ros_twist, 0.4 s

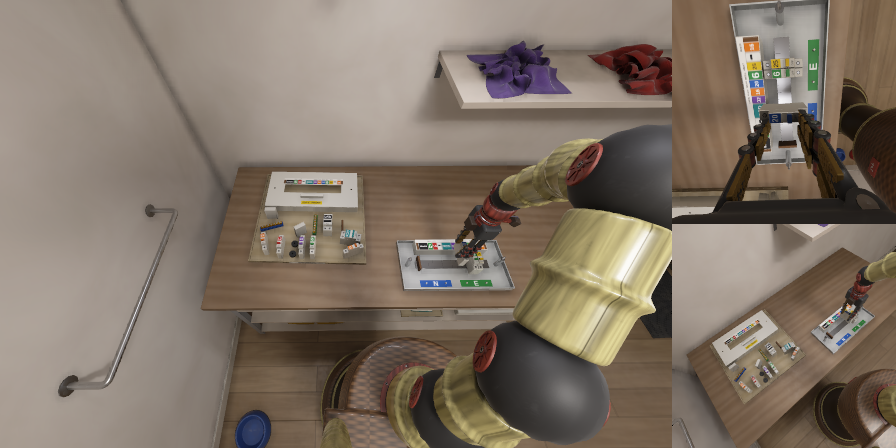R 496 -200 974, 0 2 -100, -100 -7 0, 44. Base. Camera 46 195 1759, 54 4 -84, 8 -100 0

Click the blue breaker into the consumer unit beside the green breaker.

twist: {linear: {x: -0.006, y: -0.071, z: -0.081}, angular: {x: 0.00, y: 0.00, z: 0.03}}
gripper: {position: 0.033}
cmd_vel: {linear: {x: 0.000, y: 0.000}, angular: {z: 0.000}}
